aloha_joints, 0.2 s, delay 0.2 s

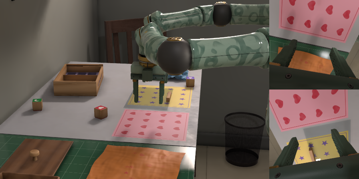R joints 98 5 -91 64 122 -107 -14, 573 -9 135, 0 0 -100, 96 29 0, 70. L joints 98 43 -92 102 121 -104 18, 507 198 136, 1 -2 -100, -96 -28 -1, 70. Torso joints 270. Base. Camera -43 1454 650, 41 -85 -33, -90 -43 0
[1.716, 0.752, -1.599, 1.785, 2.103, -1.818, 0.321, 0.64, 1.706, 0.091, -1.580, 1.119, 2.124, -1.860, -0.242, 0.64, 0.270, 0.000, 0.000, 0.000]

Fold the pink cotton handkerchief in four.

[1.687, 0.725, -1.603, 1.765, 2.068, -1.795, 0.319, 0.27, 1.680, 0.070, -1.586, 1.102, 2.094, -1.837, -0.247, 0.27, 0.270, 0.000, 0.000, 0.000]
